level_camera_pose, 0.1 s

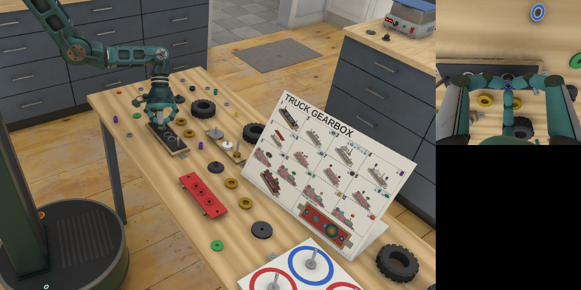R -160 801 1099, 0 100 0, -9 0 100, 16, tips 0 -17 136, 14 8 136, -14 8 136. Base. Camera 836, 3 63 78, 100 -5 0
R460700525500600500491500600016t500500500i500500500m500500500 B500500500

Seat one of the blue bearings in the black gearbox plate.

R460701525500600500491500600001t500514489i483488484m517489484
